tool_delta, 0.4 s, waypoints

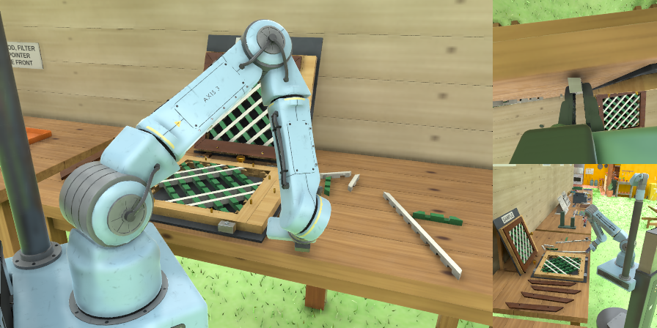R 131 502 786, 12 72 68, -99 0 17, 11. Base. Camera 524, 0 37 93, 100 0 0

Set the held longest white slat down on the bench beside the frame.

R504500504500500500489 B500500500
